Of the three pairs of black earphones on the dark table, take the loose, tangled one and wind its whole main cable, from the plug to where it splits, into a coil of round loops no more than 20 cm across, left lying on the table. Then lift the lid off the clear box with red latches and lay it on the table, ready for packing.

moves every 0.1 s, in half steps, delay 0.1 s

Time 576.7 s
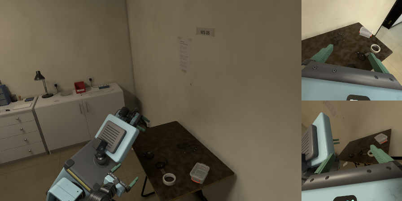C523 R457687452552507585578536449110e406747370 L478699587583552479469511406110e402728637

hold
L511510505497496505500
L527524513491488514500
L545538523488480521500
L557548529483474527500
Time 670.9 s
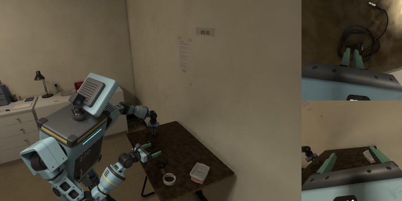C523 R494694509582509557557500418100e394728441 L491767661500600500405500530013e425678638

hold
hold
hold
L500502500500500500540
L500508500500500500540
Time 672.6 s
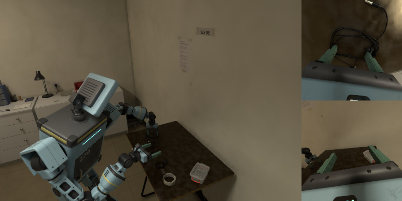C523 R494694509582509557557500418100e394728441 L488769661501600500404501529086e423679638

hold
L493506501501500503490
L493506501501500503490
L493506501501500503461
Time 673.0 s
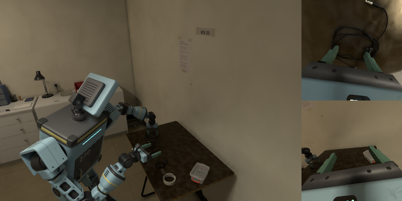C523 R494694509582509557557500418100e394728441 L488769661501600500404501529077e423679638

hold
hold
hold
hold
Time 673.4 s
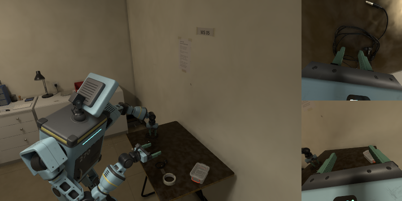C523 R494694509582509557557500418100e394728441 L489769661501600500404501529041e423679638

hold
L492496503
L494478504
L497462497500492500500
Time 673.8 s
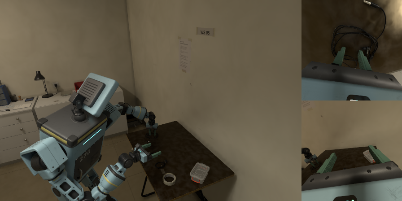C523 R494695509582509557557500418100e394728441 L488768661500600500404500529040e422678638

L492454483498474499500
L483462470499452497500
L479478460499434497500
L473490453497422497500
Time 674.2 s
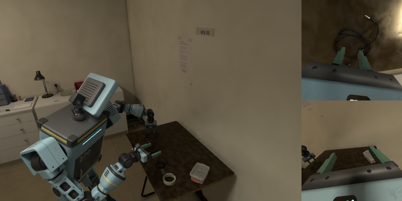C523 R494694509582509557557500418100e394728441 L485760656502600499400502504040e416675641

L474494451495418496500e445520499
L472494450495416496500
L474492451494418495500
L475494453493424497500
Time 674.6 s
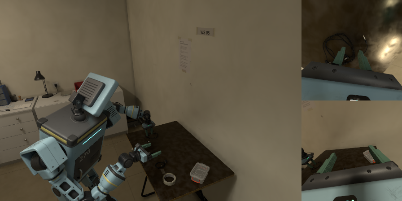C523 R494694509582509557557500418100e393728441 L479758645506600498416504446040e404678641

L477496459492430498500
L481496465494440499500
L485496471496452498500
L490498480496468498500
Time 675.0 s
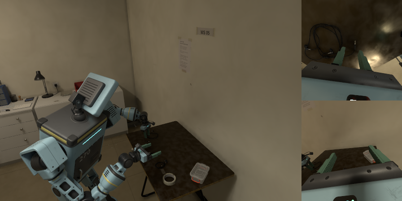C523 R494694509582509557557500418100e393728441 L475757637509600496451501413040e395682639

hold
hold
hold
L502514496500496500488
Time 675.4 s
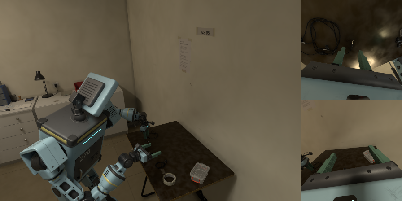C523 R494694509582509557557500418100e393728441 L474757635510599496460500408040e393683639

L502528492499492497500
L502534492499492497500
L502534492499494497500
L500528496
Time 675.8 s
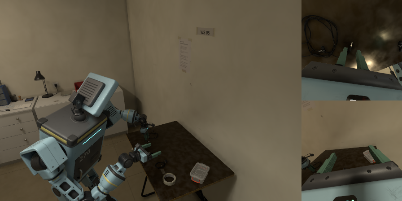C523 R494694509582509557557500418100e393728441 L474762634511599496465500406028e393685638

L498522499
L500512500
hold
hold
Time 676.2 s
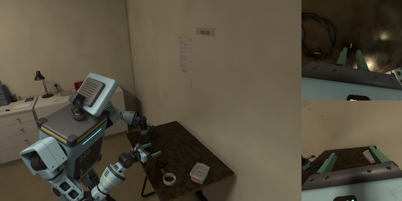C523 R494694509582509557557500418100e393728441 L474766633512599495465500406028e394687637

hold
L500502500
L500504500
L500506500
L500506500
L500506500
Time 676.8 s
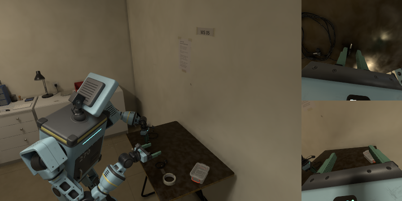C523 R494694509582509557557500418100e393728441 L474767633512599495465500406028e394687637

L500508500
L500508500
L500506500
L500506500
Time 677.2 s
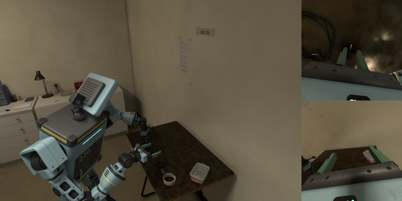C523 R494694509582509557557500418100e393728441 L474769633512599495465500406028e394688637

L500500500
hold
hold
hold
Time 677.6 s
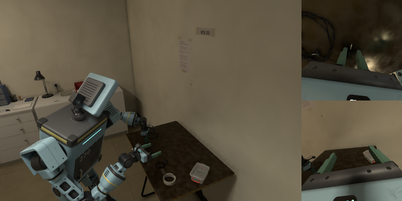C523 R494694509582509557557500418100e393728441 L474769633512599495465500406028e394688637

hold
hold
L500500500500500500472
hold
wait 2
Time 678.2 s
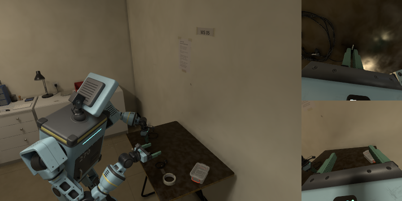C523 R494694509582509557557500418100e393728441 L474769633512599495465500406005e394688637

hold
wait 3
L513496495500498500500
L527492488500496500500
L535492485500492500500
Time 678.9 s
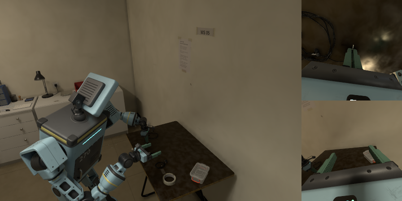C523 R494694509582509557557500418100e393728441 L475768633512599495466500406005e395688637

L535498485500488500500
L537500491500480500500
L541500497500470500500
L538500504500458500500
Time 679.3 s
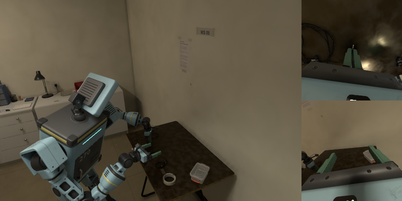C523 R494694509582509557557500418100e393728441 L483767630512599497475500403005e402689637

L532502512502450501500
L527500519502444501500
L523500522501440498500
L516502527501440498500
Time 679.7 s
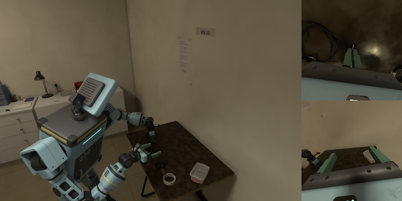C523 R494694509582509557557500418100e393728441 L490767633512599501512500401005e409692635

L511504529500442500500
L508504526502450501500
L506502520502460501500
L506500511501476498500
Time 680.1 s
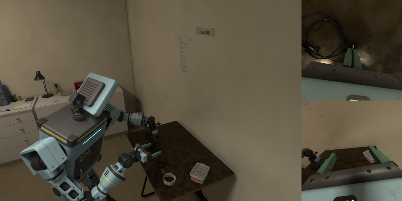C523 R494694509582509557557500418100e393728441 L493768639510599506551500414005e412695634

hold
L500500500
hold
L500500500500500500510
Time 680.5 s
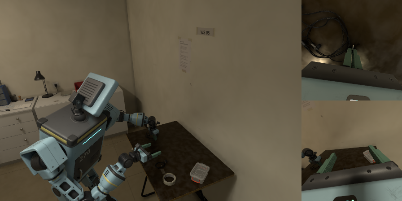C523 R494694509582509557557500418100e393728441 L494768640510599507560500420005e413695633

hold
L500502500
hold
L500498500
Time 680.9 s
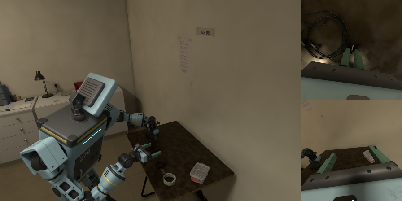C523 R494694509582509557557500418100e393728441 L494768640510599507561500420015e413695633

L500480500e497498501
L503460499e496492505
L508446488504500495500
L512440479508498493500
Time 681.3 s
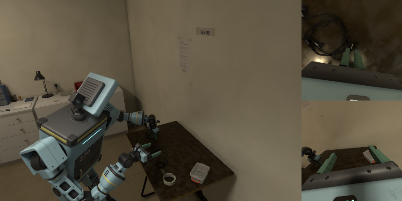C523 R494694509582509557557500418100e393728440 L494762640511599508560500420015e412694633

L517440473509496489500
L517448473509496489500
L508470482506498492500
hold
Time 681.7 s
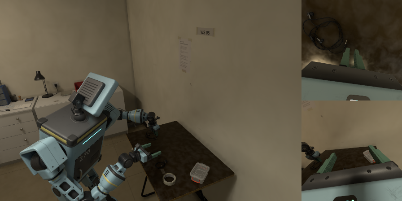C523 R494694509582509557557500418100e393728440 L497750634518597515562500422015e410692635

hold
L502500501
hold
hold
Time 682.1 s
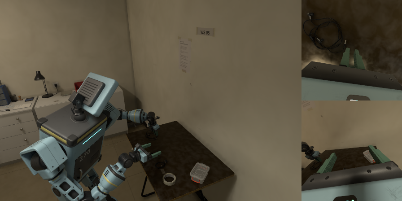C523 R494694509582509557557500418100e393728440 L497750634519597515562500422015e410692635

R504494502500500500510 L509488484500498500540
R505488503 L521474470501498498540
R508486502500498500500 L530462454500496496540
R508486502 L535454443498496495540
